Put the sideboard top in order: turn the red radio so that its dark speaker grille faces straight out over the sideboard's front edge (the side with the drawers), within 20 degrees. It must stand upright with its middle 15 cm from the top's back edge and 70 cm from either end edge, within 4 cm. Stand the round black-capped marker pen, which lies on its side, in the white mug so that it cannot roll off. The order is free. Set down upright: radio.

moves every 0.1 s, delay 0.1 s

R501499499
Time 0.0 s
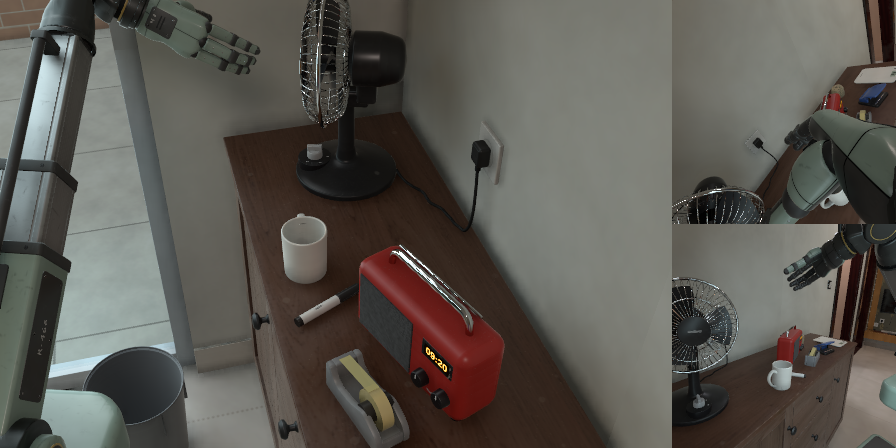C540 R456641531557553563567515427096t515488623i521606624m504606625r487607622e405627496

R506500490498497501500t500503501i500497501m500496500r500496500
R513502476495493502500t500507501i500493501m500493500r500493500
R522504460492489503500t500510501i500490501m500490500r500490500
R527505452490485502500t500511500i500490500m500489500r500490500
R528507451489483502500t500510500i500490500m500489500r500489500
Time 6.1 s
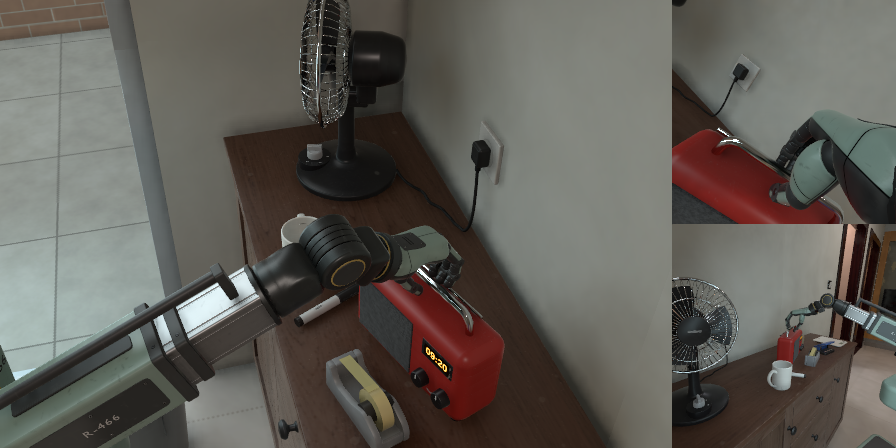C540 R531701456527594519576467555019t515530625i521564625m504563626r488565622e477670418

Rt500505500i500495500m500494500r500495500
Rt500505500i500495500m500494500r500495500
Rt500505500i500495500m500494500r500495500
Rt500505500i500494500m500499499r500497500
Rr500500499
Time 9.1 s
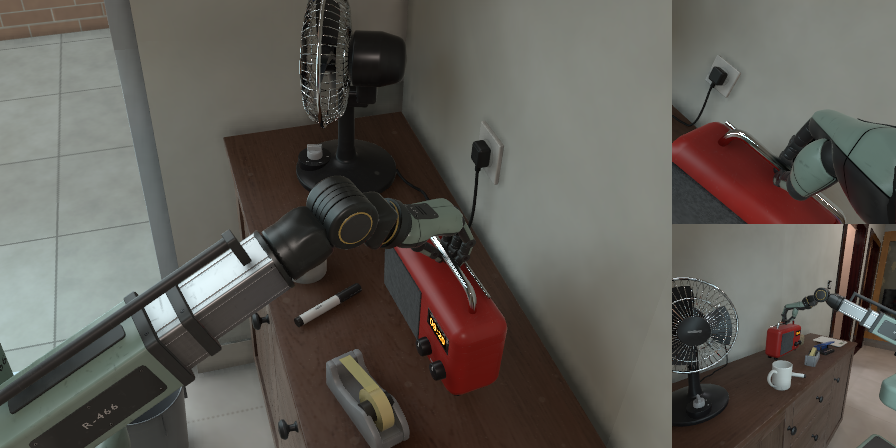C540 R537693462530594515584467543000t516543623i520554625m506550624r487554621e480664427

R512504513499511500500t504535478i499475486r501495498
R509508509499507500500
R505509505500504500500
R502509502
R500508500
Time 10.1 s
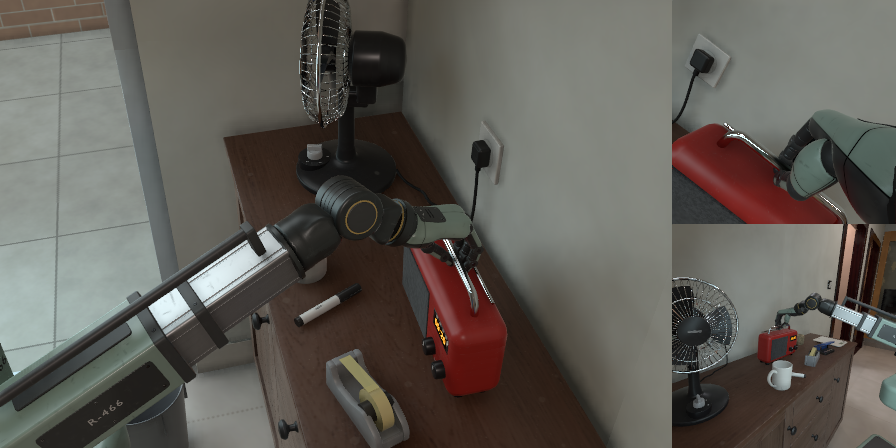C540 R542701468532594511589467531000t516543623i521554624m506549624r488553621e483670437

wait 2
R500499498t501519492i499487495m500496498r500497499
Rt500499500i500499500m500499500r500499500
Ri500501500m500501500r500501500
hold
Rt499501499i500500499m500501499r500502500
Rt499500499i500500499m500501499r500502500
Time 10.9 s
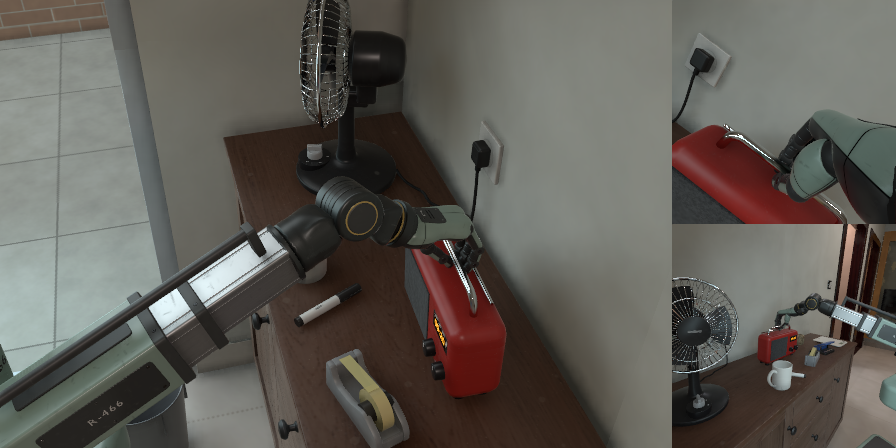C540 R542702468532594511589466531000t517541623i521556625m506551625r488554621e483670437

Rt499496500i500504500m500505500r500505500
Rt499490501i500509500m500513500r500509500
R500499499t499485501i500514500m499518500r500511500
Rt499486501i500517499m499520499r500511501
Rt500490501i500514500m498513500r500509501
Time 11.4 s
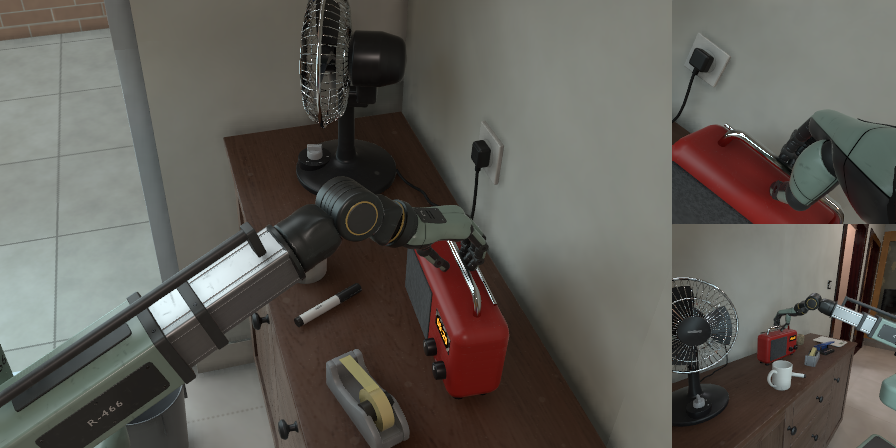C540 R542701468532594511589467531019t515531624i521566625m506564625r488563621e483670437

Ri500504501m499503501
Rt500498500i500496501m499497501r500503500
hold
R498493498m500498500
R494481497
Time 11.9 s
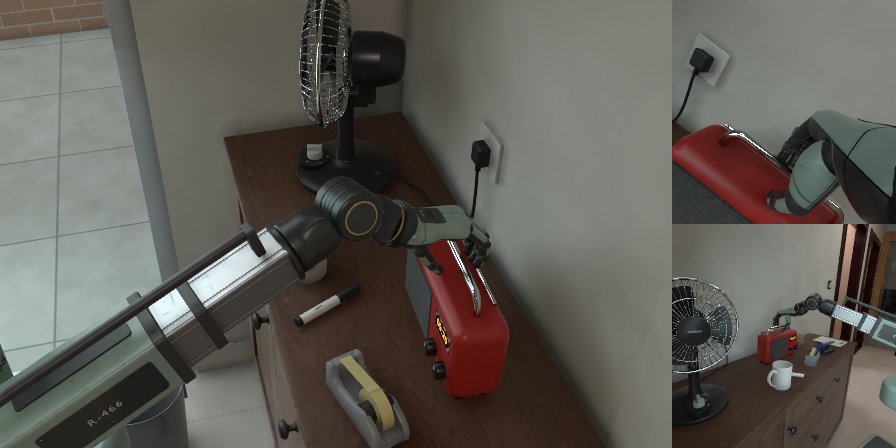C540 R542701468532594511589467531036t515522624i521573625m504573625r488573622e483670437

R491471496
R489467496
R490468496
R491471496
R494478496
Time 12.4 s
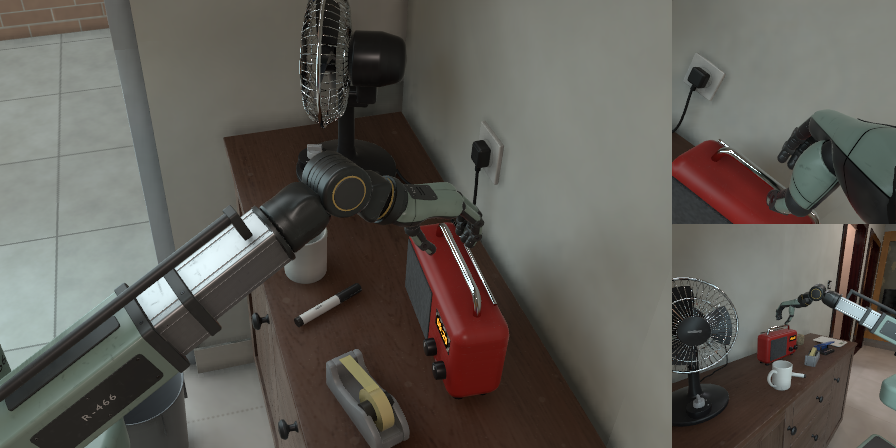C540 R538689466532594511589466531036t515522624i521572625m504572625r488573622e479661436

hold
hold
hold
hold
R500499499t500496501i500505501m500496498r500499499
Rt499486502i498516502m501483487r500487493
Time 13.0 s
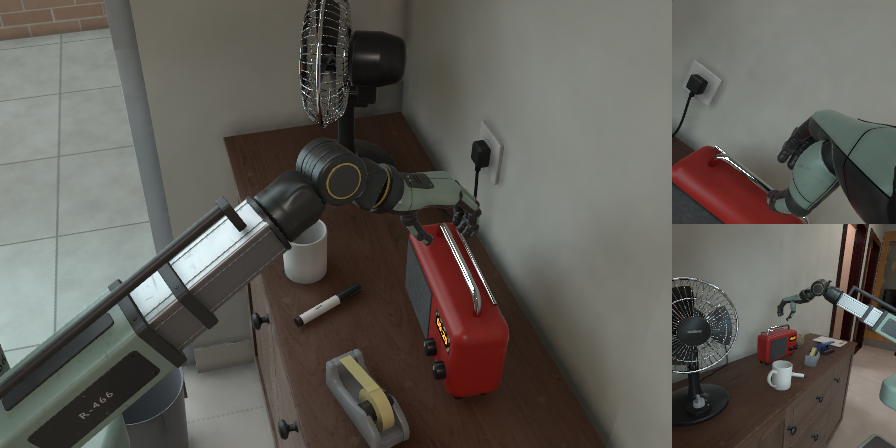C540 R537685466532594511589467531036t515522624i521573625m504572625r488573622e478657435

Rt500475501i496526500m501475471r502471475
Rt500472498i495526497m502477456r502469456
Rt500479497i496517497m501488468r503483459
Rm501497481r501497472
Rm500500493
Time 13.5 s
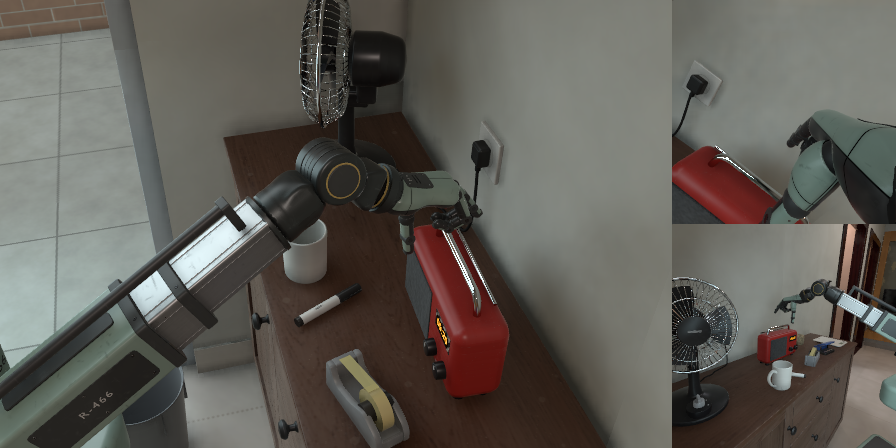C540 R536685466532594511589466531070t515490624i515605624m506543580r490539575e478657435

Rt501499500r500500494
Rm500500498
hold
Rt500501500i500499500
R489499501502502501500t500504501i500496501
R473498505506504503500t500507501i500493501
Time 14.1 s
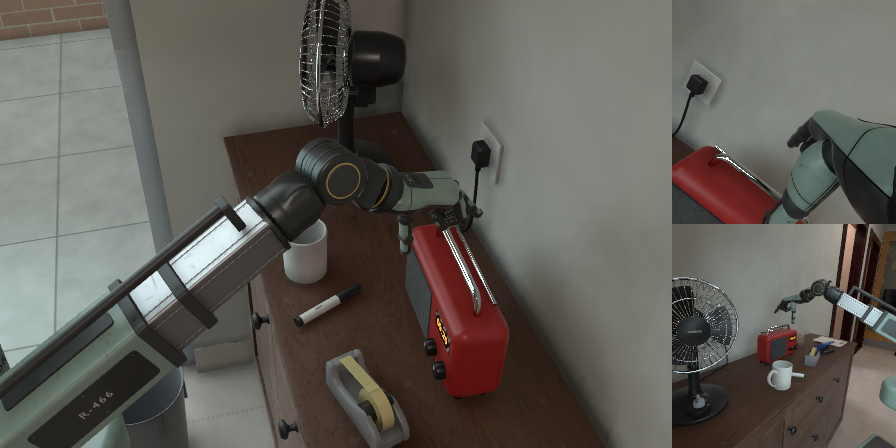C540 R536685466532594511589467531070t515488623i515603625m506543574r490540566e478657435

R456497508510508506500t500509501i500493500
R445497510513510508500t500510501i500494499
R443497510515513509500t500509499
R443498510515514509500t500510494i500496494
R446500510515515510500t500511487i500493489
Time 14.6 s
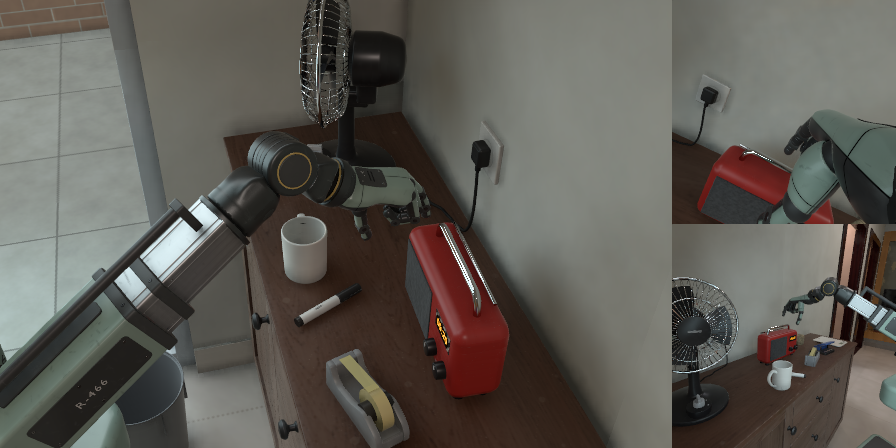C540 R518684470526594522594471515051t515501625i515590626m506543574r490540566e462657436

R448505510514515510500t500511484i500491485
R452512509513516511500t501509488i501491487
R456520508512517511500i501491492
R463528507509518512500t500503498i501497497
R470535506506519511500t500504499i500497499
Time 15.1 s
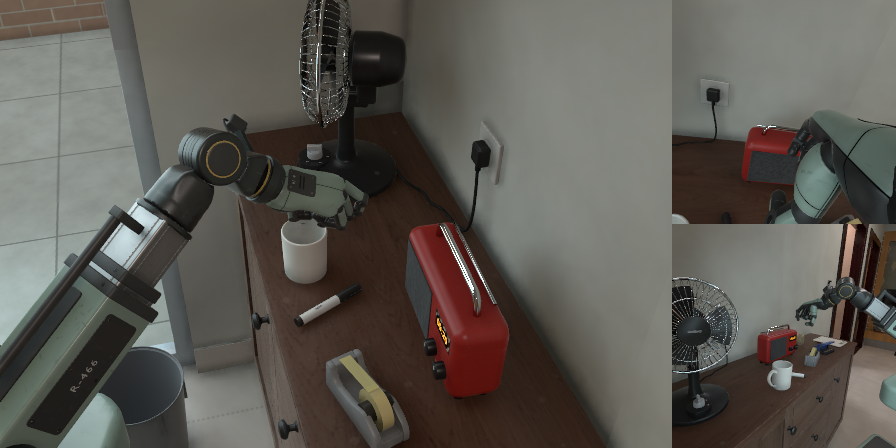C540 R494687474519591536598485486028t517517607i516576608m506543574r490540566e444659439

R479539504503520511500t500502499
R486542503501520510500t500508498i501492498m500500498r500500498
R493543502500521509500t500501500i500499500m501500500r500501500
R496543501499521507500i500498500
R499542500497521506500t501507499i501492498m500500499r500500499
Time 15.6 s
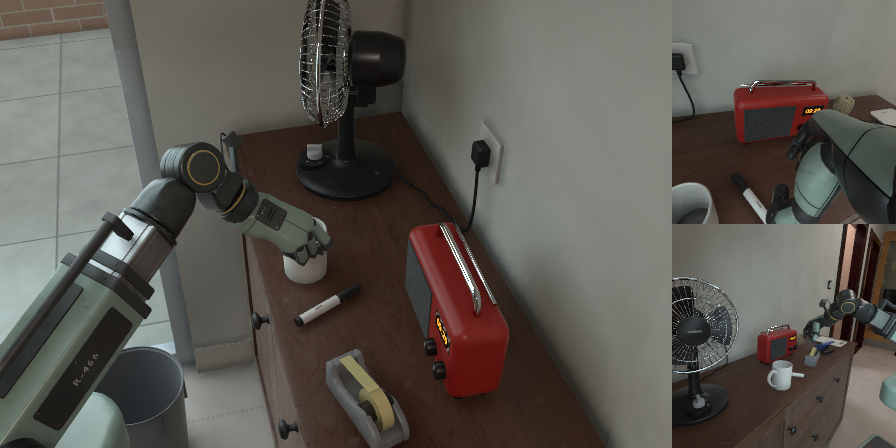C540 R484705477516592536590501456018t516523606i517569606m506543573r490540565e437669447

R499541500496520504500t501500500i500501501m499500500r500499500
R501539500495518503500t500499500
R500537500495516502500m500500501r500500501
R500534501495513502500
R500532500495512501500
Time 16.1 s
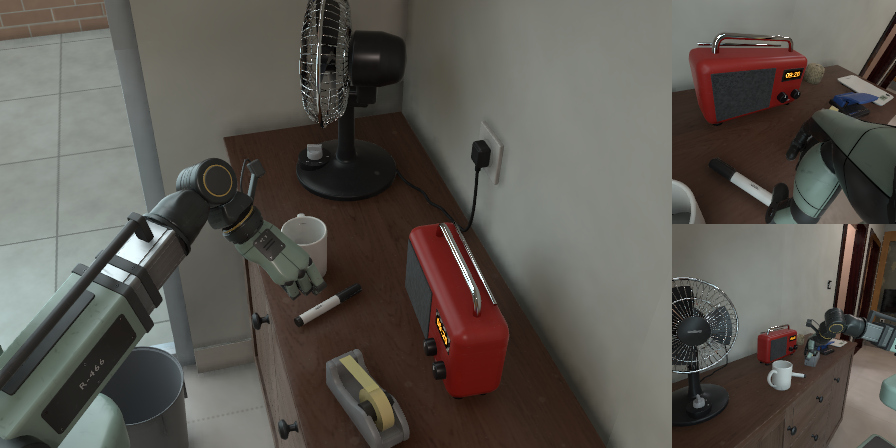C540 R484724477520595526573503431020t517523606i517571608m506543574r490540566e439682459

R501523500496508500500
R501511499498504500500
R500502499
R500499499
hold
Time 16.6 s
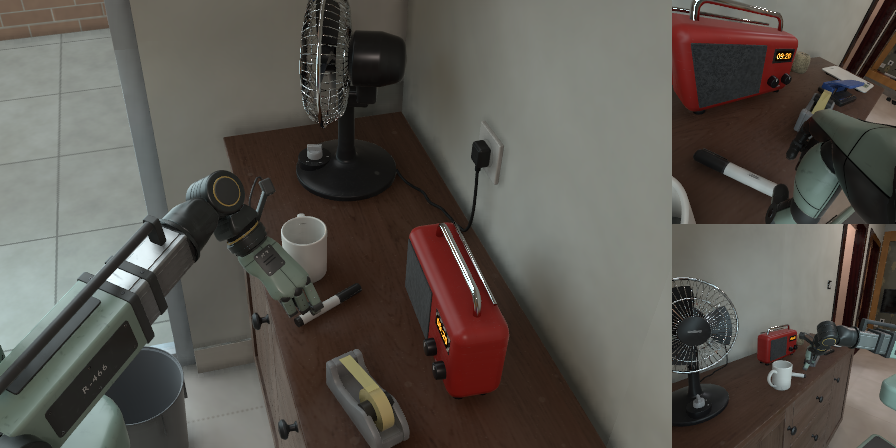C540 R484733477523596518564500423020t517522606i517572608m506543574r490540566e440689464

hold
R502506500
R504516501500501501500
R505523502
R505524502500501500500
R503521501
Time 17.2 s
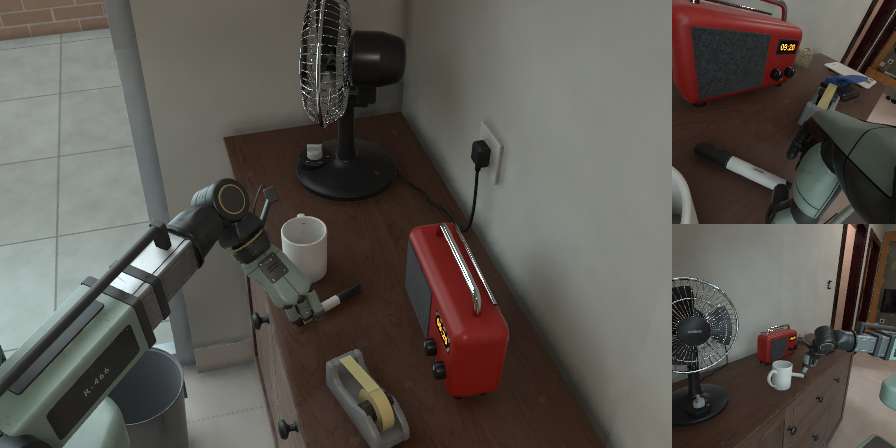C540 R485739477522596518564500423020t517522606i517572608m506543574r490540566e441693465

R503518501
R502512500
hold
R500501499
hold
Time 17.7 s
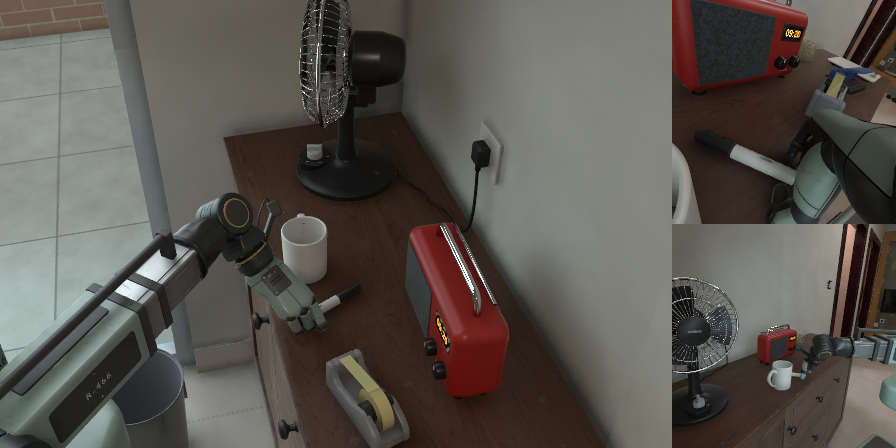C540 R486746478523596518563500423020t517522606i517572608m506543574r490540566e442699466

hold
Ri500499500
Rt500504500i500496500
Rt501505500i501495500
Ri501495500
Ri501495500
Rt500501500i500495500
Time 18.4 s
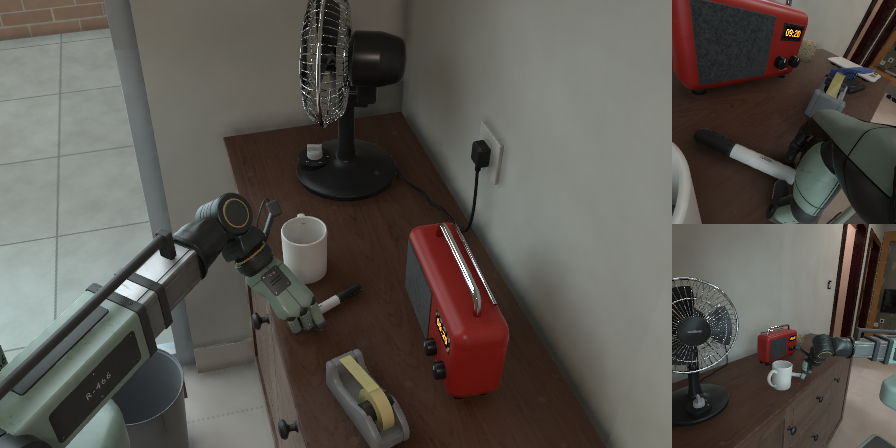C540 R486746478522596518563500423014t517526606i518567608m506543574r490540566e442699466

Rt500502500i500495500
Rt500503500i500495500
Rt500504500i501495500
Rt500504500i501495500
Rt500504500i501495500
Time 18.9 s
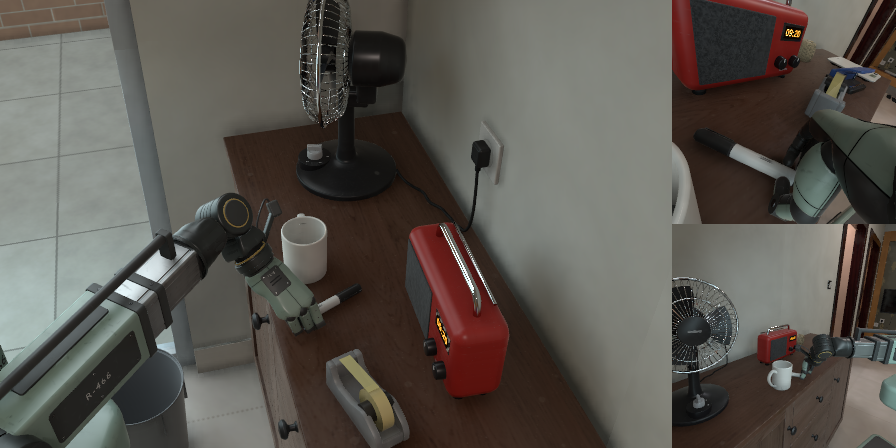C540 R486746478522596518563500423006t517531606i518559608m506543574r490540566e442699466

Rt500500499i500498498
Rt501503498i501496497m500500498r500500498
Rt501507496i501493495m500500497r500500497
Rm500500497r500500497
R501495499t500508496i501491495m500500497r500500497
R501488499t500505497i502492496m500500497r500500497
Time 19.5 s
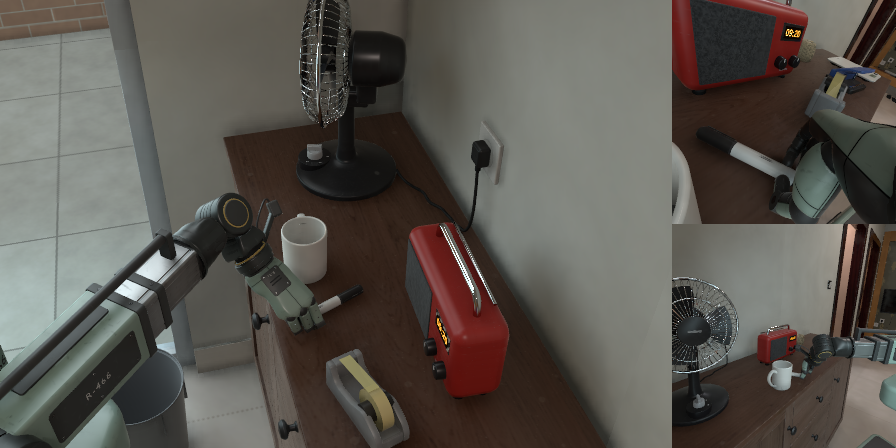C540 R486746478522596518563500423004t518532607i518559608m506543571r490540563e442699466

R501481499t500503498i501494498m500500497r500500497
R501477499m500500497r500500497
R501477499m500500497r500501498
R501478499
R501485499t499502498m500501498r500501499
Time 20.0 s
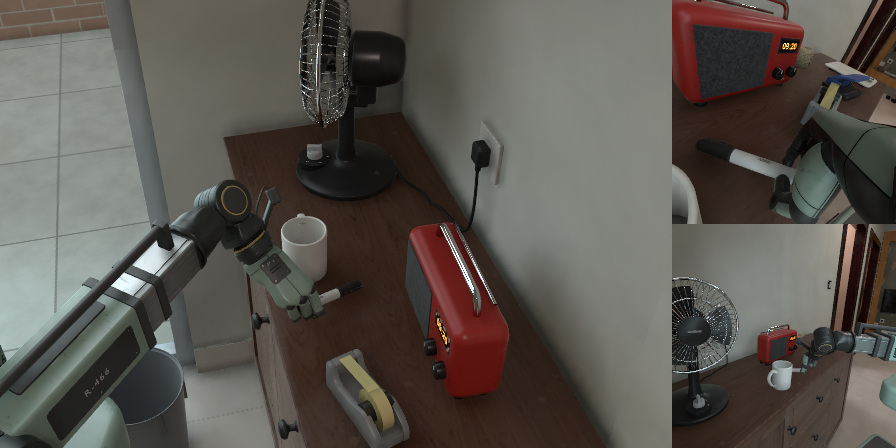C540 R486738478522596518564500423004t518532607i518559609m506544567r490541559e442693466

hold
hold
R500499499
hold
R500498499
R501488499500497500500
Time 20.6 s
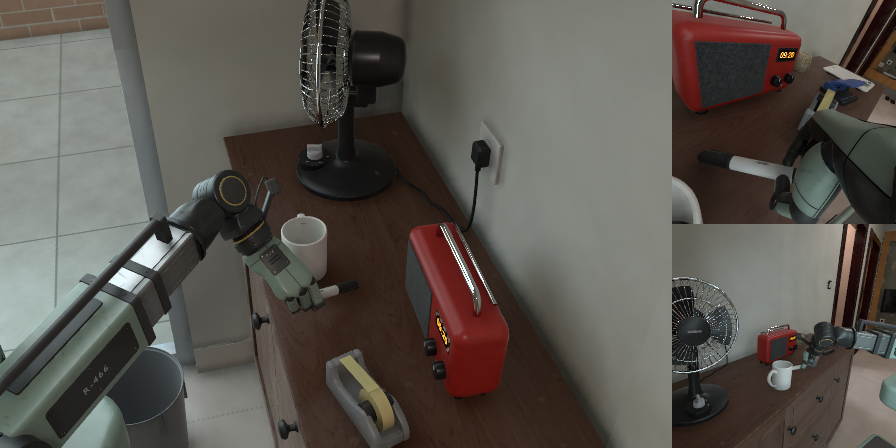C540 R486735478522596518563500423005t518532607i518559609m506544565r490542558e442690466

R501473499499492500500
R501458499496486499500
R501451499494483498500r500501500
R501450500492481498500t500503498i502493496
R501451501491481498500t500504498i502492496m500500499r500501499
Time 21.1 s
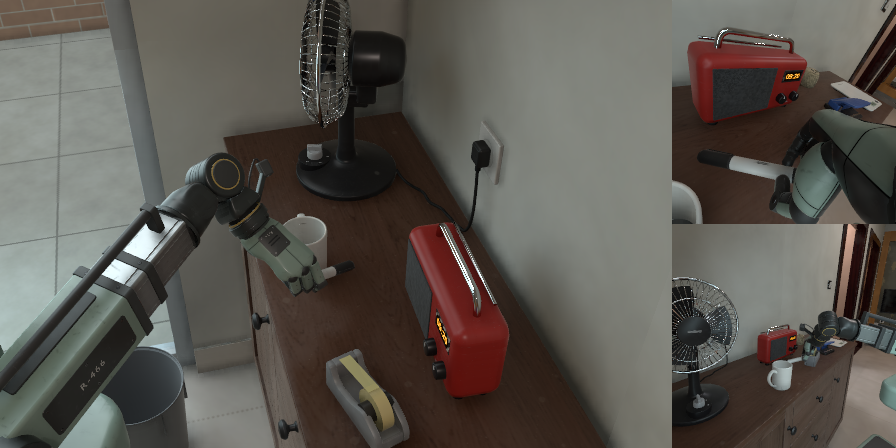C540 R486722478521596517574496432005t518532607i518559609m506544565r490542558e441681464

R501454501489481498500t500505497i502492495
R501456502488481498500t500506497i501491495r500501498
R501459503488482499500t500507496i501490494m500501499
R502460504487482499500
R502461504487483499500
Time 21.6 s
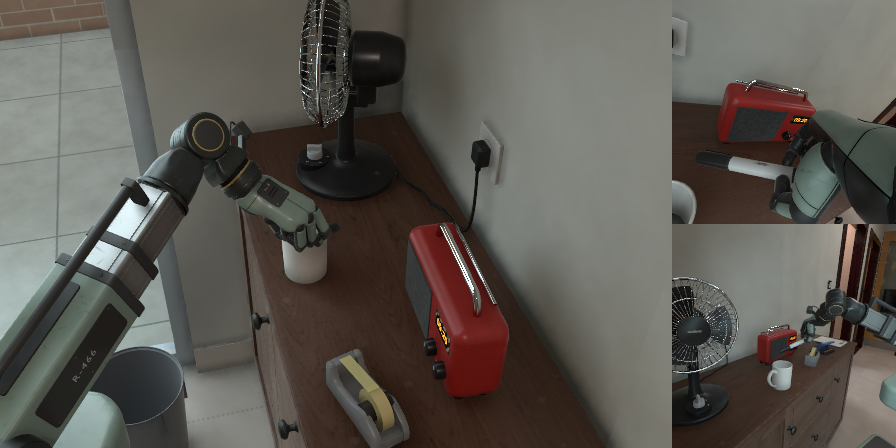C540 R486702478520598507590485458005t518532607i519559609m506545564r490543556e439666462

R502461505486483498500
R502463506486484498500
R502464508485484498500
R503465510485484499500
R503467514485485499500
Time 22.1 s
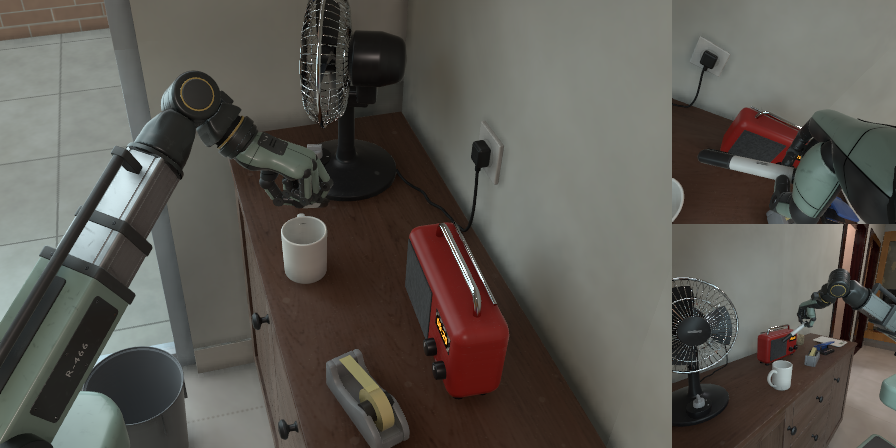C540 R486685481522597491596477487005t518532607i518559609m506545563r490543556e438653465

R504473519484486500500
R505482524483487500500
R506492527483487501500t500505497i502492496m500500499
R506502527482488502500t499503498i501494497
R505510525482489503500t500502498m500499501r500499501
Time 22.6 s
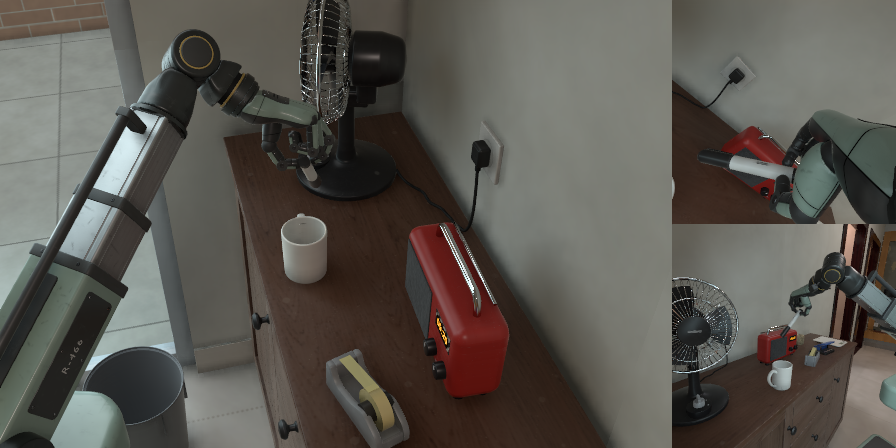C540 R488674489527592472596477515005t518532607i518559609m506546563r490543556e439645476

R505517521482490504500
R504522515483490504500t500502498m500499502r500499502
R503524510484491504500
R501524506485492503500
R501523503487494503500
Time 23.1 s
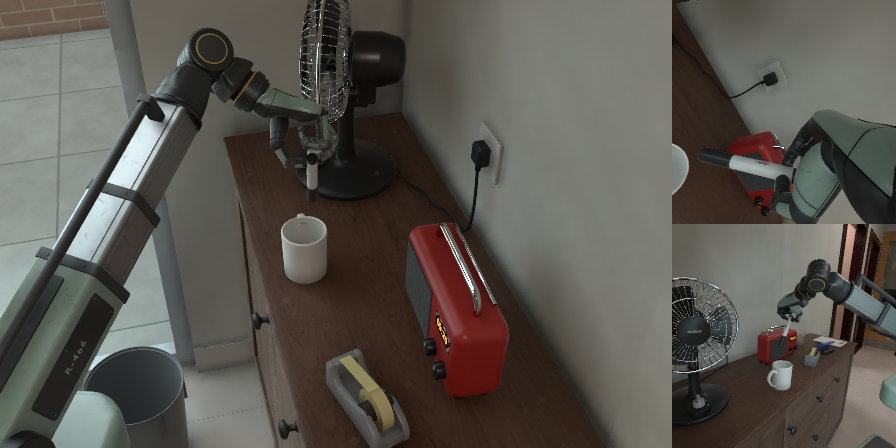C540 R490680497528584453593487534004t518532607i518559609m506544564r490542557e441651488

R501521501488494503500
R501519500490495503500
R500513500493496502500
R500507500
hold
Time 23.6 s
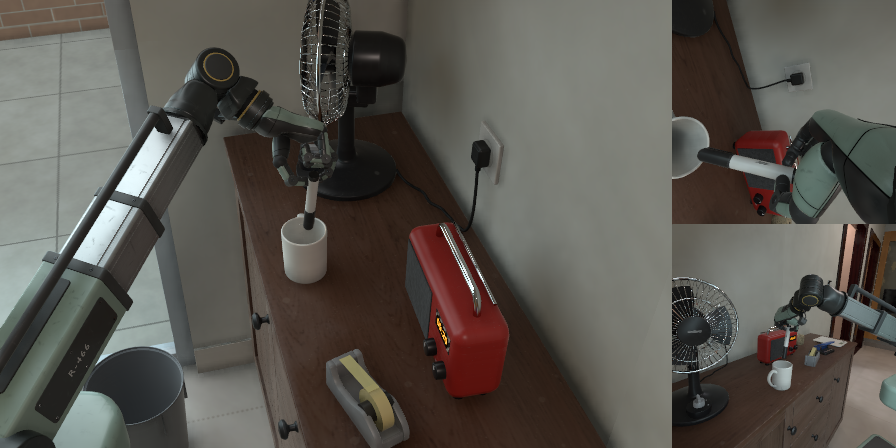C540 R490691499530574439590500544004t518532607i518559609m506544564r490542558e442659492

hold
hold
R497503505
R494509511
R493520512
R496529508
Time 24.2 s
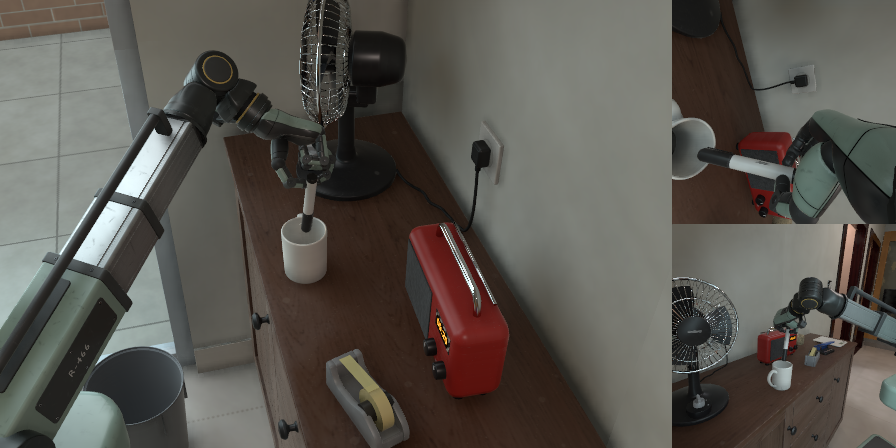C540 R489693501531573439589500545004t518532607i518559609m506544564r490542558e441661494

R498534503
R499533502
R499529502
R499526502
R499523502
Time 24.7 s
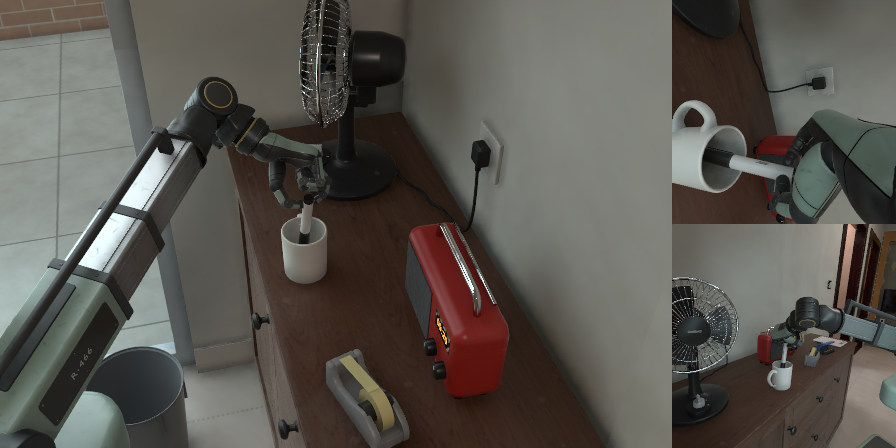C540 R487707503531573439589500545004t518532607i518559609m506544564r490542558e439673496

R499520501
R500516501
R500512500
hold
hold
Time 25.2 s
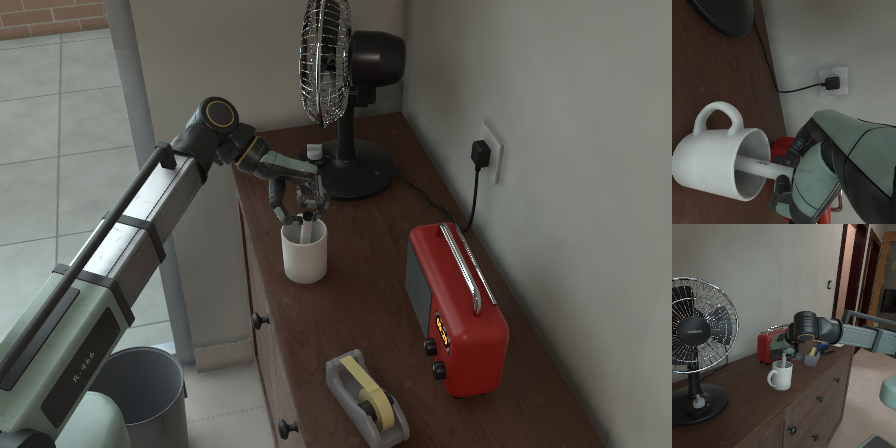C540 R487715504531573439589500545004t518532607i518559609m506544564r490542558e439680497

R501500499
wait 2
Rt499502499i501495498
Rt500501499i501498499
Rt500499500i500501500
hold
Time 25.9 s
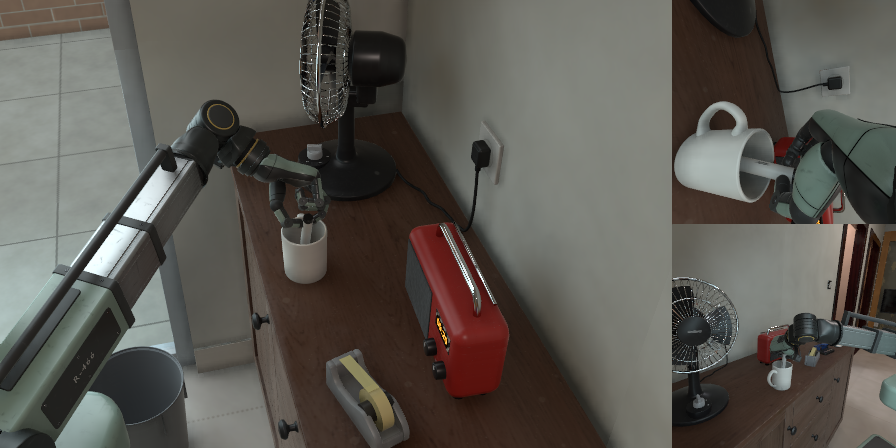C540 R487716504531573439589500545004t518532607i518559609m506544564r490542558e439681497

Rt500498500i499501500
Ri500501500
Rt500497500i500503500
Rt500494501i499508499m500499503r500499502
Rt499491501i499510499m500500506r500499505
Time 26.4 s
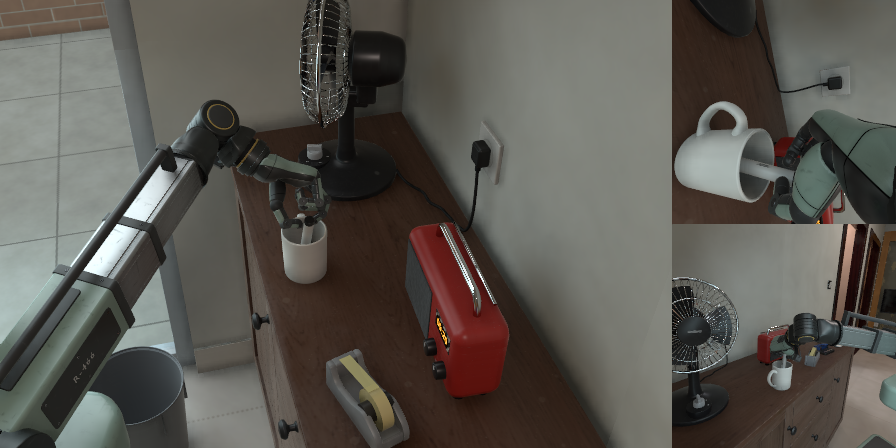C540 R487717504531573439589500545008t518530607i518561609m506544564r490542558e439681497

Rt499490500i499511499m500500506r500499505
Rt498492499i499508499m500500506r500499505
Rt499497499
Rm500500503r500499503
hold
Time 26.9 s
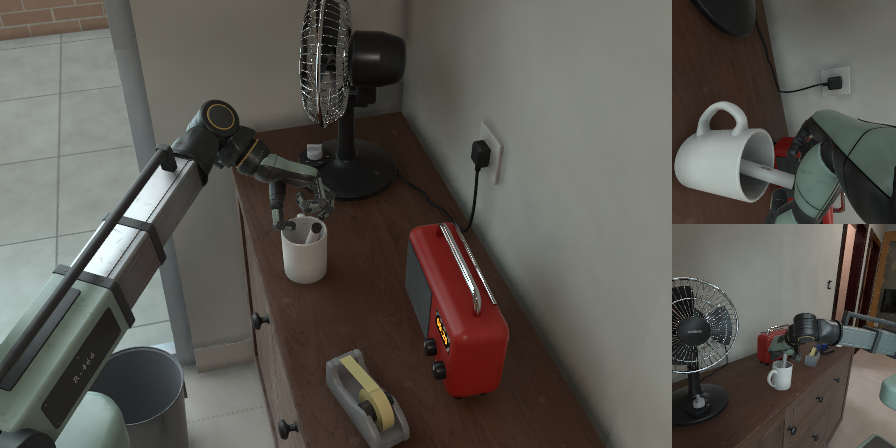C540 R487716504531573439589500545027t516518607i516575607m506543573r490540565e439681497

R500497500r500500501
R498487504
R496475508
R495465512
R494462513
R494463512
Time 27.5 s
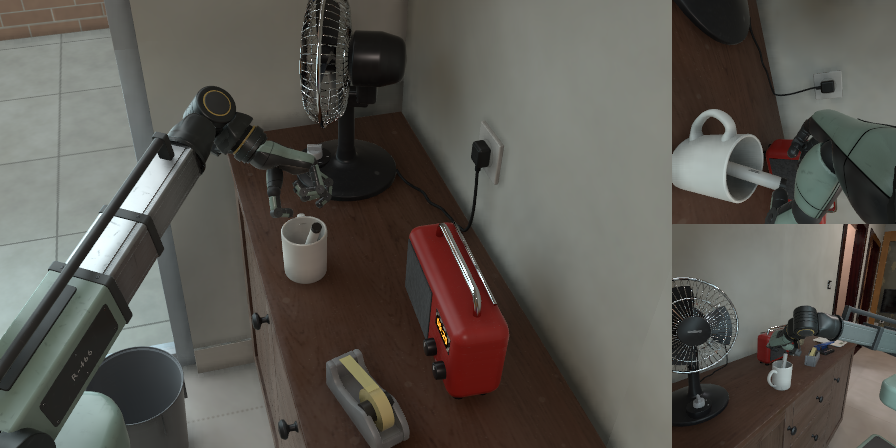C540 R485710507531573439589500545026t516518607i516575607m506544574r490540566e438675499

R495467511
R496471510
R497475508
R498483505
hold
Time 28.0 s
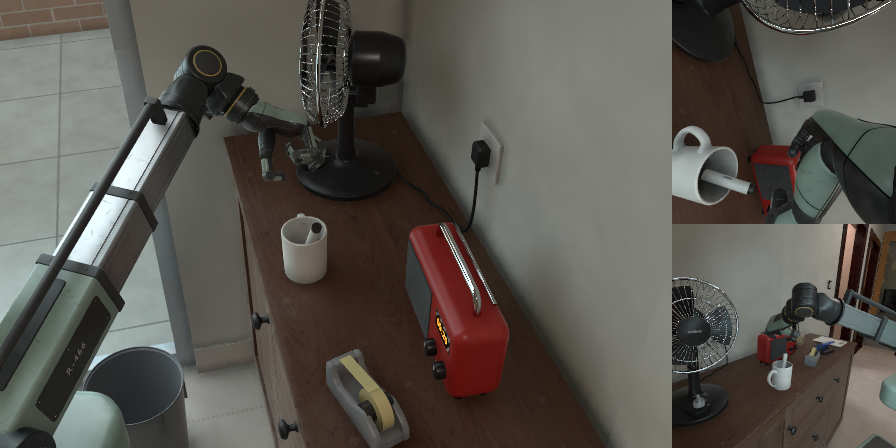C540 R483695512531573439589500545026t516518607i516575607m506544574r490540566e436663505

hold
hold
hold
hold
hold
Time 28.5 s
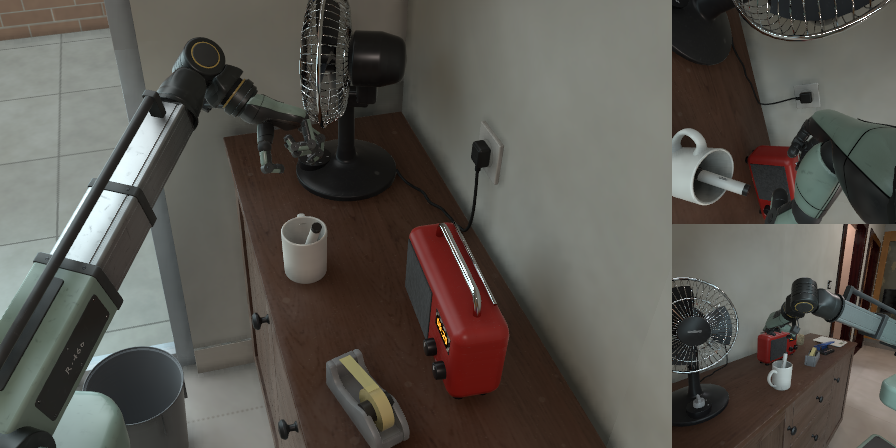C540 R482693513531573439589500545026t516518607i516575607m506544574r490540566e436661506

hold
hold
hold
hold
hold
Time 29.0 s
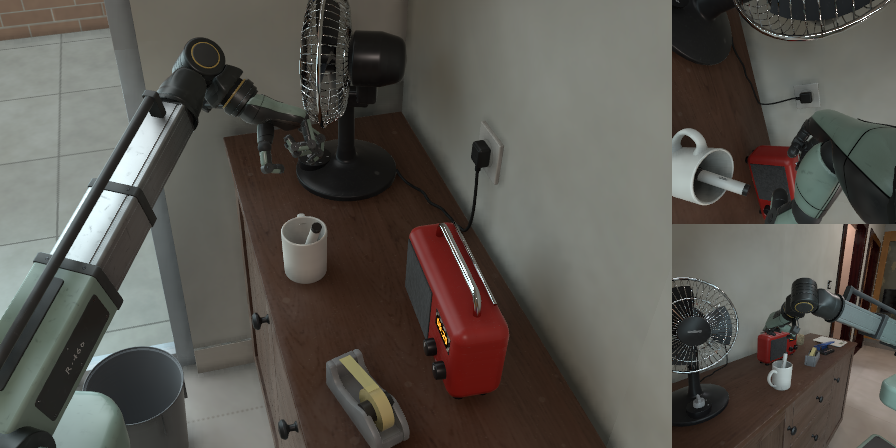C540 R482693513531573439589500545026t516518607i516575607m506544574r490540566e436661506

done
